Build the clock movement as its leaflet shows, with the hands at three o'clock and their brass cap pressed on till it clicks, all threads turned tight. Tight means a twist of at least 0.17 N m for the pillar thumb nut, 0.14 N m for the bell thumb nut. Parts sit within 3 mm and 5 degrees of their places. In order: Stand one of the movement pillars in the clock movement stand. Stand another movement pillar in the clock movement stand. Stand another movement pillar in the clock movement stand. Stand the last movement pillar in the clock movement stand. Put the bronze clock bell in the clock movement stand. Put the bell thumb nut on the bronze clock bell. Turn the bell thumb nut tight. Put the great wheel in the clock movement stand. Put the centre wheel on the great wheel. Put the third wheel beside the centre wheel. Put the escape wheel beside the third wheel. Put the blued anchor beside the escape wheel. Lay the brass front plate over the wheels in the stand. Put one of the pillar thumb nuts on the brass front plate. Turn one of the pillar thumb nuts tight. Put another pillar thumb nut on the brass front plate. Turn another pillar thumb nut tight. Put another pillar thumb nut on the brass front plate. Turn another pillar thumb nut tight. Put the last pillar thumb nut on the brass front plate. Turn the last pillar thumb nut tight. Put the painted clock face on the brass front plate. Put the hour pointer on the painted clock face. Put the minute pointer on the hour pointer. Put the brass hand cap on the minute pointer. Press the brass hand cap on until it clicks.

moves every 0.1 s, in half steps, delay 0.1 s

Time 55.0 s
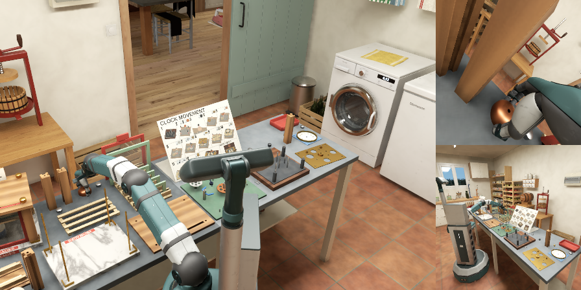C532 R358789617500600500434500575051t515512624i522578625m504578625e436713533

R503446497
R509420490
R517412480
R523406474
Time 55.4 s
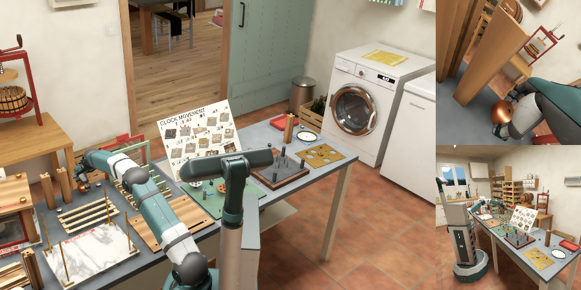C532 R359780616499600500434499575051t515512624i522578625m504578625e438709532

R527402469
R530402468
R532402466
R532402466
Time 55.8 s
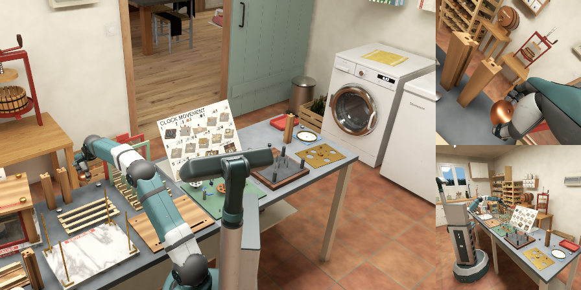C532 R364761610499600501434499576051t515512624i522578625m504578625e444697525

R530402468
R530402468
R530406468
R526416471
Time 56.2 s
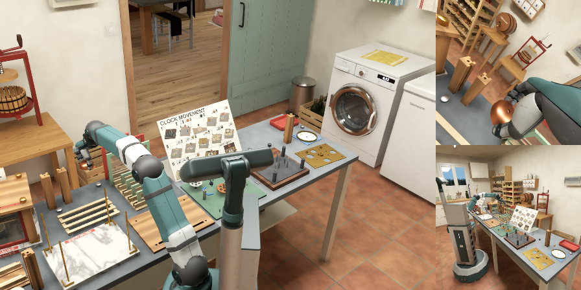C532 R370741604499600501434499576051t515512624i522578625m504578625e451688517

R520434479
R510462489t502512499i499493499
hold
hold
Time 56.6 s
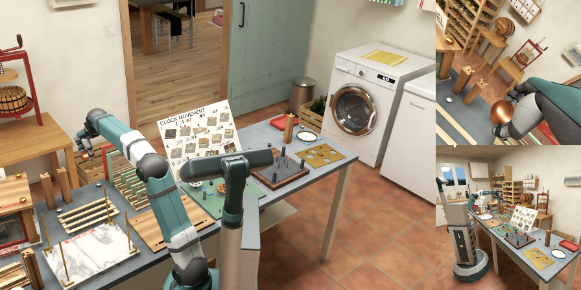C532 R374728599499600501434499576051t515512624i522578625m504578625e454684513

R500500500
hold
B497500502
B492500506
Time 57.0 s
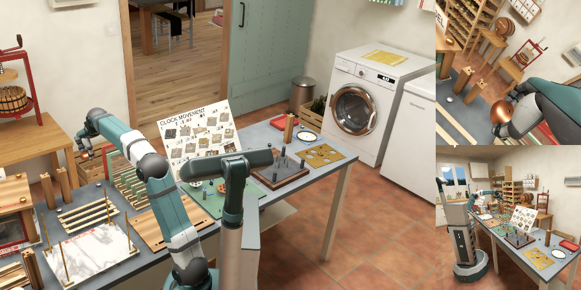C532 R375727599500600500434499576051t516512624i521578625m504578625e454684513

B485500511
B478500515
B472500519
B466499523
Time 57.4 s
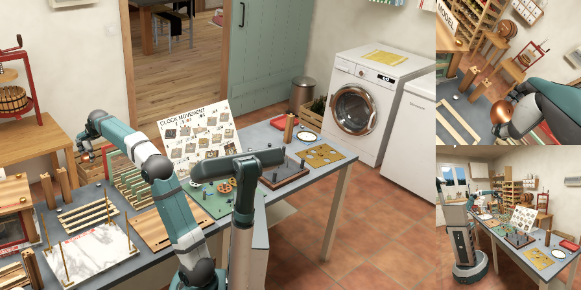C532 R377728594500600500432500573051t516512624i521578625m504578625e459684511

R501498498t500512499 B460499528
B455499531
B450499535
B445498540
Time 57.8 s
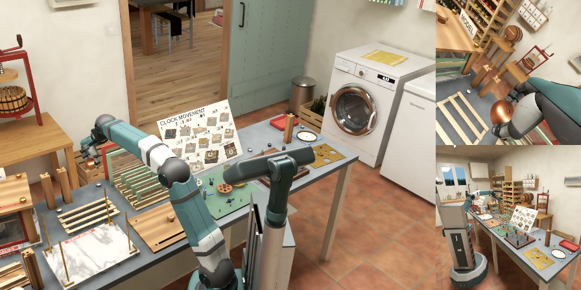C532 R384727583500600500426500567051t516512624i521578625m504578625e472684507

R501498498 B440498544
B436497546
B433497549
B430497551
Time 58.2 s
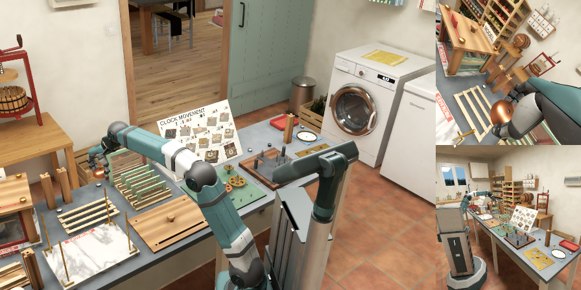C532 R397727567499600500418499557051t516512624i521578625m504578625e492684504

B427497552
B425496554
R498498499 B423496556
B422496556
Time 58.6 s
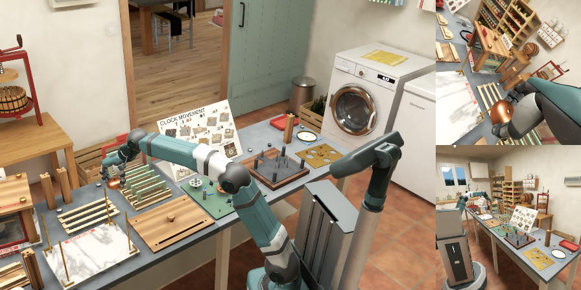C532 R414727551500600500410500544051t516512624i521578625m504578625e518683503

B421496556
B422496557
B423496556
Rt499512499m501496499 B424496556
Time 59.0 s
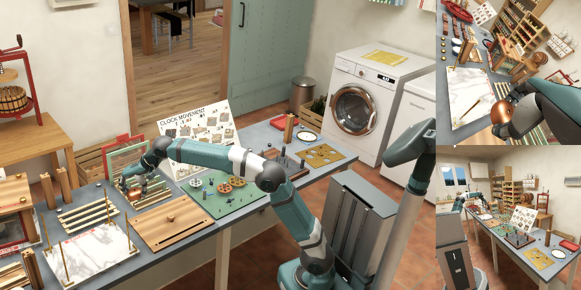C532 R435727537499600500404499529051t516512624i521578625m504578625e545684506

B425496554
B427496552
B430496549
B433496548
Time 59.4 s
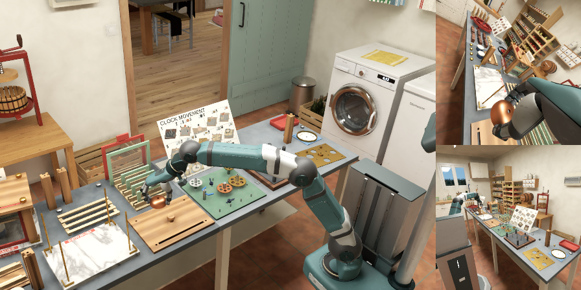C532 R457727526499600500401499514051t514512624i521578625m504578625e571684513

B437497544
B441497541
B446497538
B451498535
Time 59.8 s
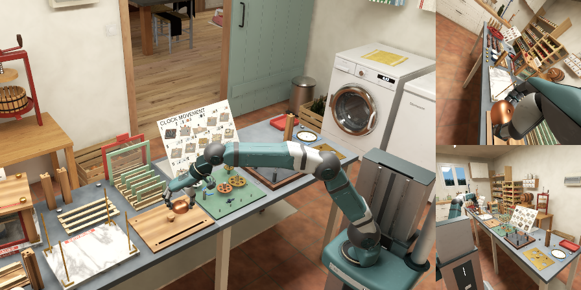C532 R476727521499600500400499501051t514512624i521578625m504578625e592684523

R500500500t502512499 B456498529
B462498526
B467499522
B473499516
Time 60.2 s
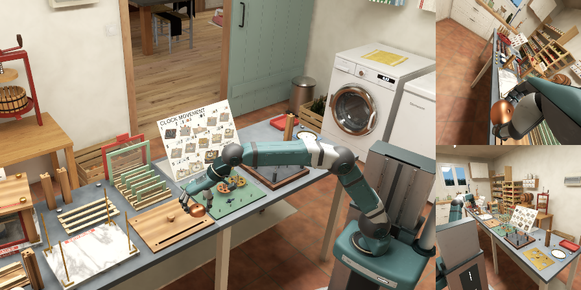C532 R490727517499600500400499491051t515512624i521578625m504578625e606684531

R497500503 B479499511
B486499508
B493499504
B498499500
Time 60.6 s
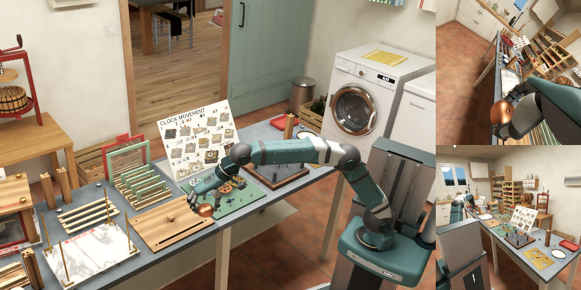C532 R496727519499600500401499488051t515512624i521578625m504578625e612684536

B500499492
B500499482
B500499470
R501498502 B500499459
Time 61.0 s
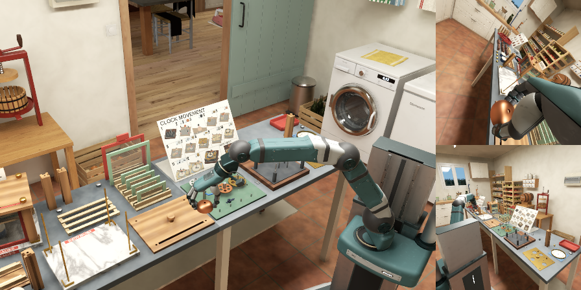C532 R495727525499600500400499492051t515512624i521578625m504578625e612684538

R501498502 B500499449
R501498504 B500499440
B500499433
B500499426
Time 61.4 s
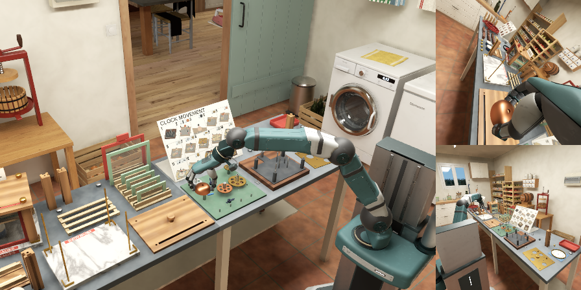C532 R493727552500600500400500507051t515512624i521578625m504578625e610684546

B500499422
R499498503 B499499418
B499499415
R501500502 B499499415
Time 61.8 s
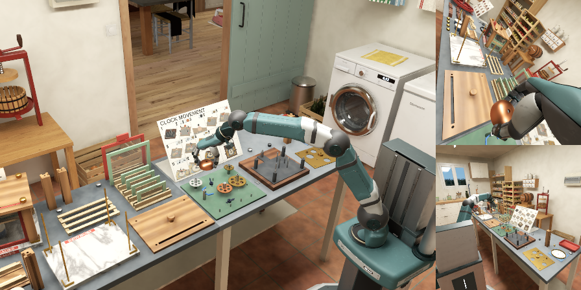C532 R496727591500600500404500529051t515512624i521578625m504578625e610684558

B499499415
R501500499500500500500 B499499419
B499499423
R500498500 B499499429
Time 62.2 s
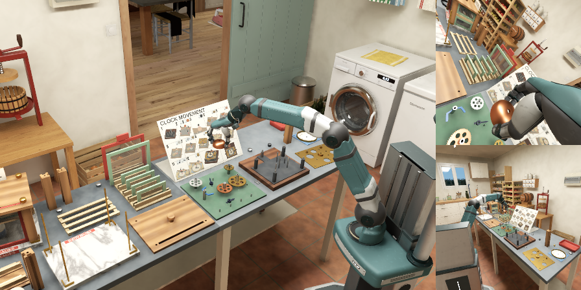C532 R510728631500600500414500551051t515512624i521578625m504578625e612684572

B499499435
R500498500 B499499443
B499499452
B499499463
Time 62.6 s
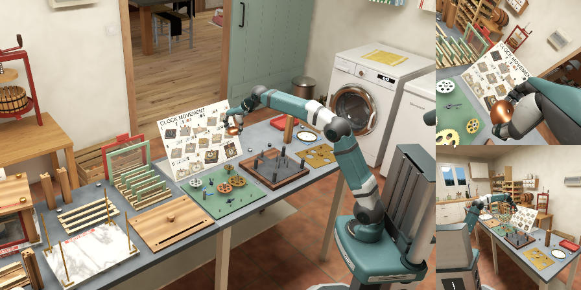C532 R526727657500600500424500566051t515512624i521578625m504578625e617684582

R501498498 B499499473
B499499484
R499498497
hold
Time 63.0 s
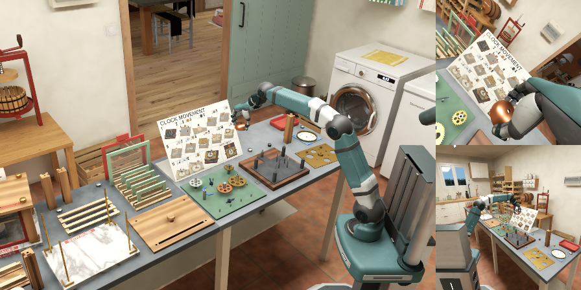C532 R534727667500600500429500571051t515512624i521578625m504578625e619684586

R498500499
hold
hold
hold
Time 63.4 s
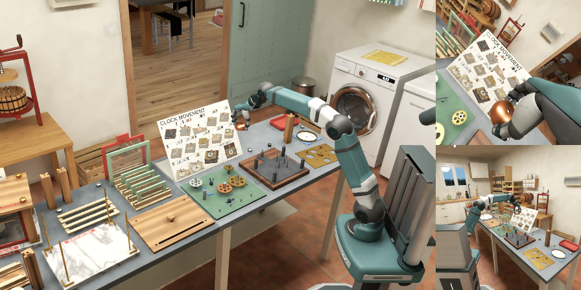C532 R534727667500600500429500570051t515512624i521578625m504578625e620684586

R515518511500504500500 B500500500
R531540524500506500500
R548560535500510500500
R555570540500512500500
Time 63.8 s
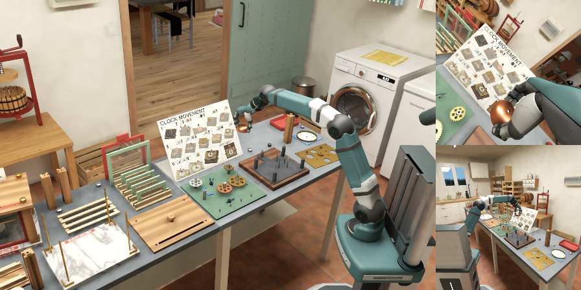C532 R538733670500600500431500573051t515512624i521578625m504578625e621683587

R560576544500514500500
R561578547500514500500
R561578547500512500500
R563578546500512500500
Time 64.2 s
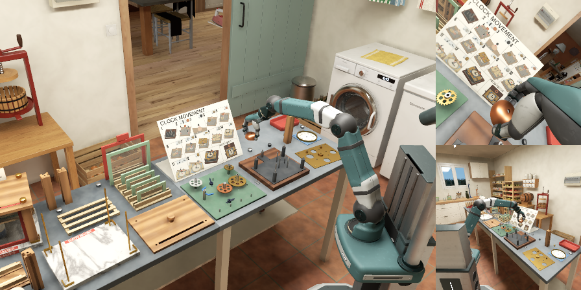C532 R549749678499600500438500579051t515512624i521578625m504578625e624683589

R563578546502512501500
R562572545502512501500
R554564537500512500500
R542550530500508500500
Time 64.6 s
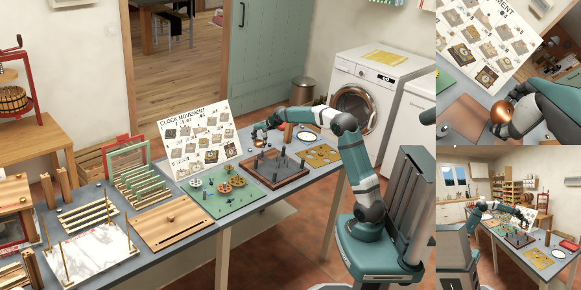C532 R561764687499600501446499584051t515512624i521578625m504578625e626684593

R523526518500504500500
R510508506
hold
hold
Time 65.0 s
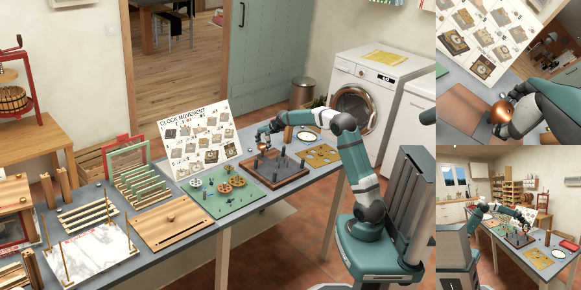C532 R565769690500600500448499586051t515512624i521578625m504578625e627686597

R502498501500500500500
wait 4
R499512497
R498524495
R497532492500498500500
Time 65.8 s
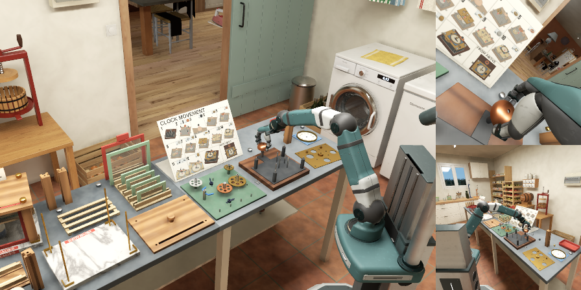C532 R565770690500600500448499586051t515512624i521578625m504578625e627686597

R497530492
R498522495
R499512497
R500508500
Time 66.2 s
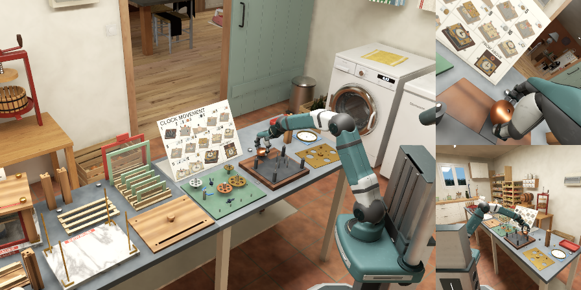C532 R565776689500600500448499585051t515512624i521578625m504578625e626687598

R500510500
R500506500
hold
hold
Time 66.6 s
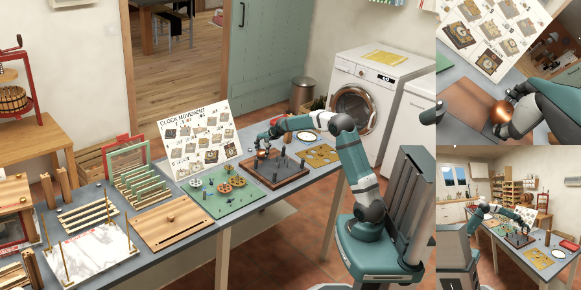C532 R565778689500600500448499585051t516512624i521578625m504578625e625688598

hold
R500502500
R500506500t501509500i500495500m499497500
Rt500503500i500498500m500499500
Rt500499500i500501500m500501500
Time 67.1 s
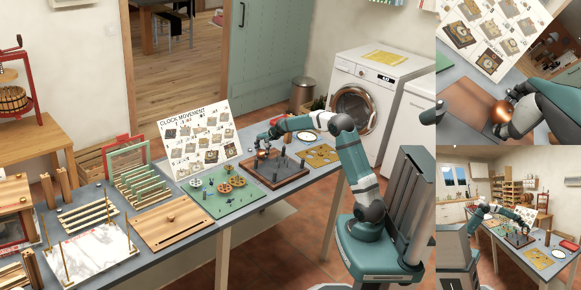C532 R565779689500600500448499585051t516512624i521578625m504578625e625688598

Rt500497500i500503500m501503500
Rt500495500i500505500m500505500
Rt500492500i500510500m500509500
Rt500496500i500508500
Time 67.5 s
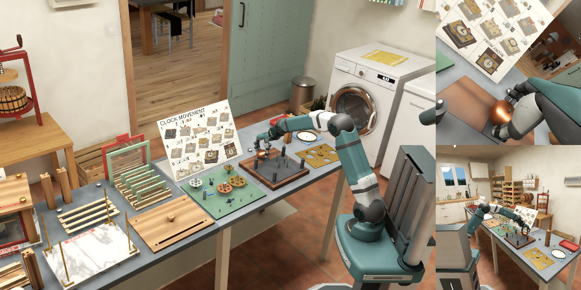C532 R565779689500600500448499585057t515508625i521581626m504581625e625688598

hold
Rt500501500
hold
hold
R500472500
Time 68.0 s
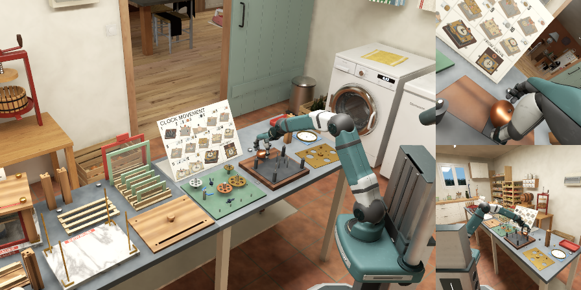C532 R565779689500600500448499585068t515505625i521588626m504588625e625688598

R501446503
R506440511500502500500
R513454527500504500500t500506500i500495500m500494500
R521478554500508500500t500512500i500489500m500488500
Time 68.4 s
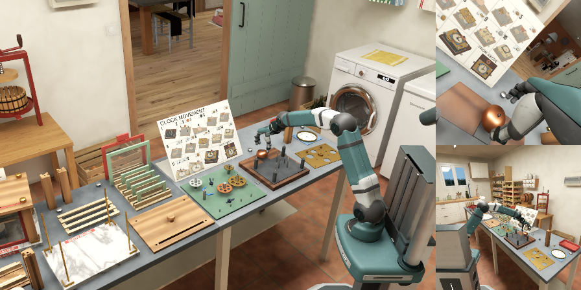C532 R566769690500600501448499586068t515505625i521588626m504588625e627686596

R531500578500510500500i500489500m500488500
R536522595500512500500t500511500i500488500m500488500
R540538601500514500500t500509500i500495500m500495500
R541546599500512500500t500502500i500494500m500496500
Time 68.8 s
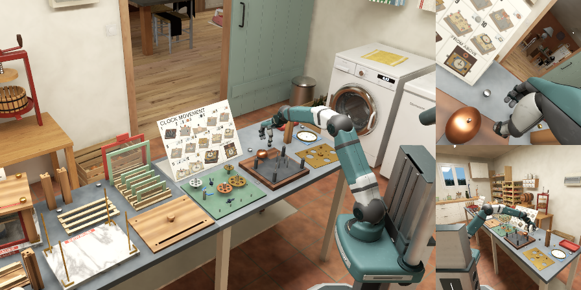C532 R572770706500600500455500589041t515518625i521575626m504574625e626692604

R540550592500512500500t500503500m500498500
R532544574502508501500
R522536550502506501500t500507499i500495499m500497500
R513520525t500502500i500500499m500499500
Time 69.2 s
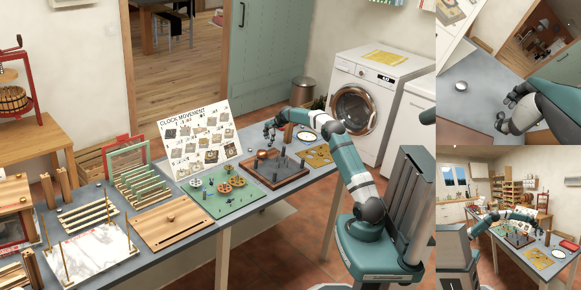C532 R578779723500600500462500592034t515522625i521571626m504571625e626706618

R505508509i500501500
Rm500501500
hold
R500502500
R501514503
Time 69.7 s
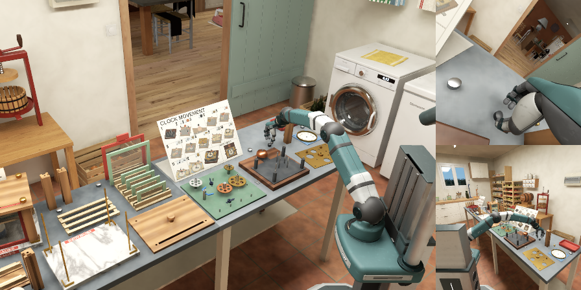C532 R579781725500600500462500593032t515523625i521571625m504570625e626709620

R500526504
R500534504
R502530501
R503520499
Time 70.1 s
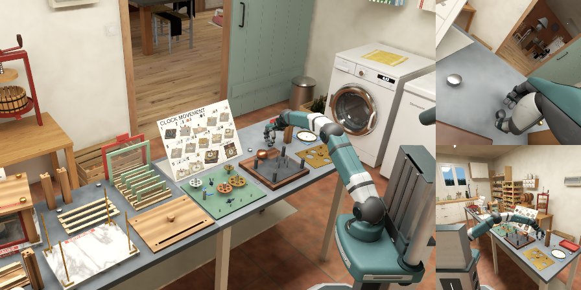C532 R580786726500600500462500593032t515523625i521571625m504571625e626711621

R500508500
hold
Rt500506500i500495500m500495500
hold
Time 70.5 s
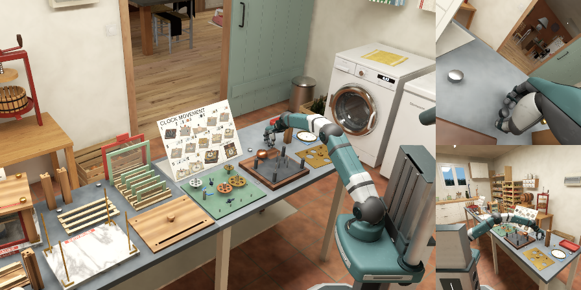C532 R580788726500600500462500593032t515523625i521571625m504571625e626711621

Rt500506500i500495500m500495500
Rt500505500i500495500m500495500
Rt500505500i500495500m500495500
Rt500505500i500495500m500495500
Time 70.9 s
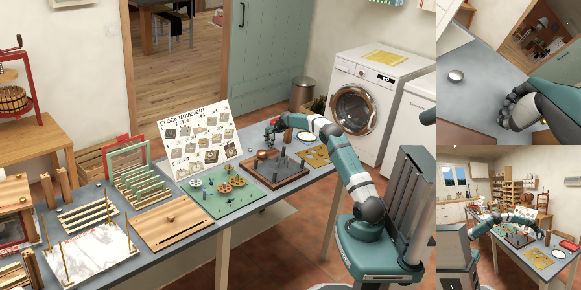C532 R580788726500600500462500593020t516530625i521565626m504565625e626711621

Rt500501500i500494500m500495500
Rt500503499i500498499m500499499
Rt500507498i499497499m500498499
Rt500511496i499497498
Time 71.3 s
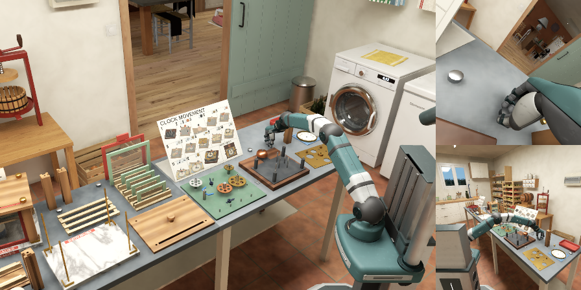C532 R580788726500600500462500593015t515531625i522561626m504561626e626711621

Rt500508498m500498499
Ri500496499
Rt500505499m500497499
hold
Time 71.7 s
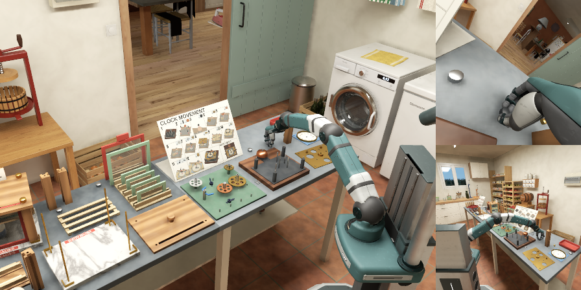C532 R580788726500600500462500593014t515533624i521562625m504562625e626711621

Rt500506498
R501496498
R500472496
R495446487500498500500
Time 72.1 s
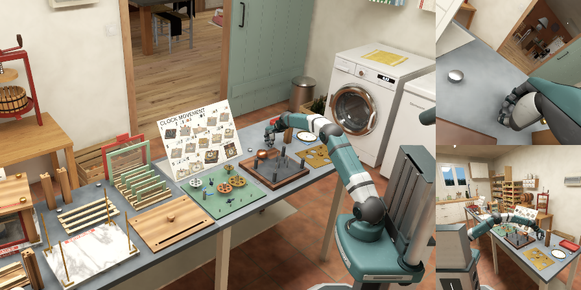C532 R580788726500600500462500593014t515533624i521561626m504562626e626711621

R484436461500496500500
R474444433500492500500
R468452411500490500500
R463456400500488500500t501507499
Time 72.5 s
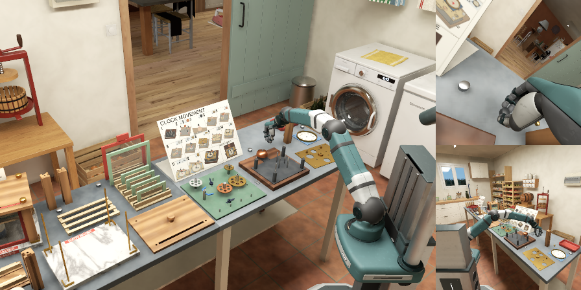C532 R577777718500600500460500592014t515533624i521561626m504562626e626702615

R458462396498486499500t501508498i500495498m500496498
R458468398498486499500t501509498
R464480409498488499500
R471490428500490500500
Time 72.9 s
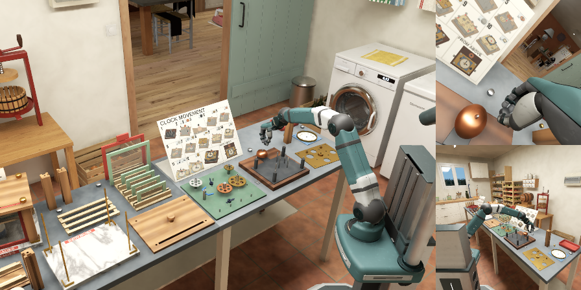C532 R569769698500600501451499587013t515533624i521561625m504562625e627689601

R481498457498494499500
R492500484
hold
hold
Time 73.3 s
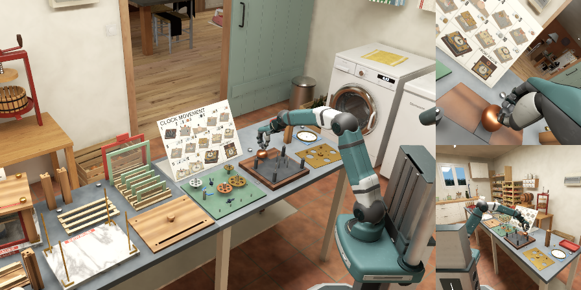C532 R566768688500600500447500585013t515533625i522561625m504561625e627685595

hold
hold
R498500499
hold
R498500499
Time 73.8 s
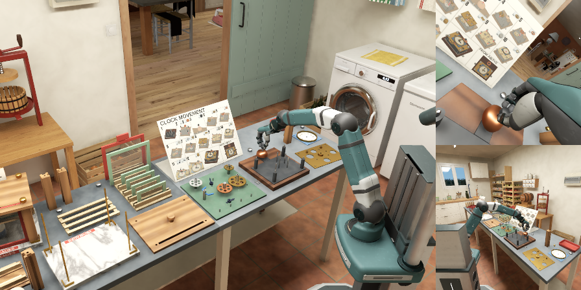C532 R565768688500600500447500585013t515533625i522561625m504561625e627685595

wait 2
R498506499501496498500
R498510499500494496500
R498512499
R500508500
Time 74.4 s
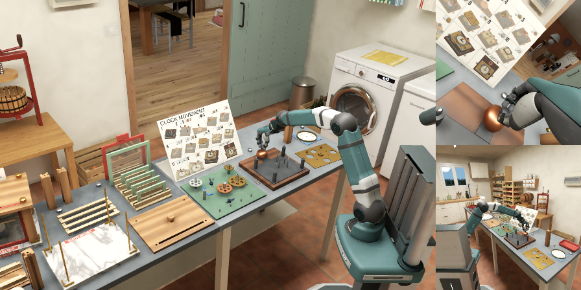C532 R565769688501600500446501584013t515533625i522561625m504561625e627686596

R502508501
R502506501
R500504500
hold
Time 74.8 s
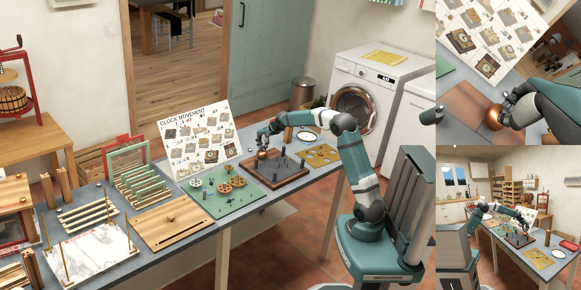C532 R565771688502600500445501584013t516532625i522560625m504561625e626686596

Rt500508498i499497500
hold
Rt500506498m501498499
Rt500502499i500499499m500499500
Rt500499500i501501499m500501500
Rt500497500i501503499m500503500
Rt500495500i500505500m500505500
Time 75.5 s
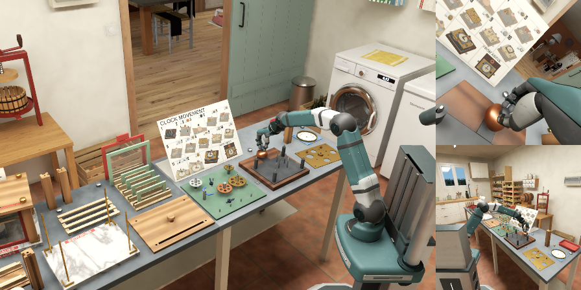C532 R565771688502600500445501584016t515531625i522561625m504562625e626686596

Rt500492500i500509501m500508500
Rt500494500i499506501m500505500
Rt500497499
Rt500500499
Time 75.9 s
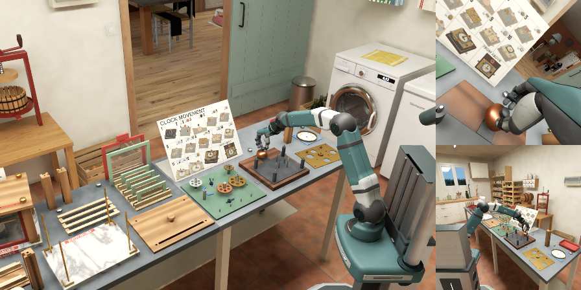C532 R565771688502600500445501584030t515524625i521569625m504569625e626686596

Rt500501500
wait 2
R522502515501506503500
R538504529501512503500
R520502536
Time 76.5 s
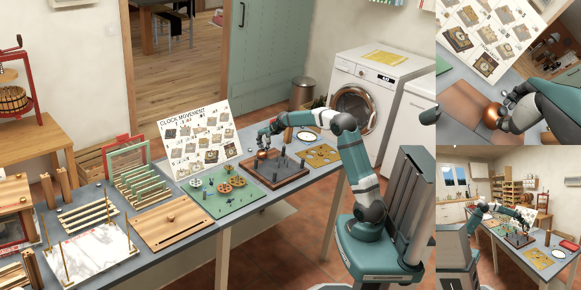C532 R568771690501600500448500585029t515525624i521569625m504569625e627686596

R484500534499502502500
R463500515500496500500
R463502491500494500500
R458500476502492501500
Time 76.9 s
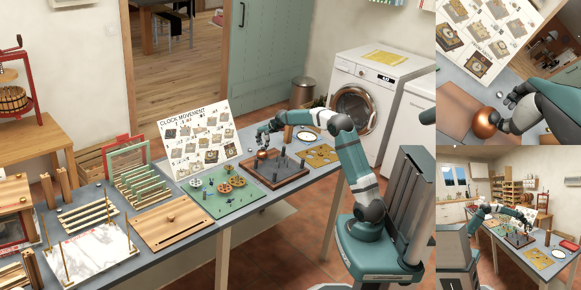C532 R565772695501600500448501586031t511523624i521569625m504569625e626689600

R455500473502492501500t508502500
R472500458500494500500t514503501
R492502445500496500500t521509501
R514502445t520514500
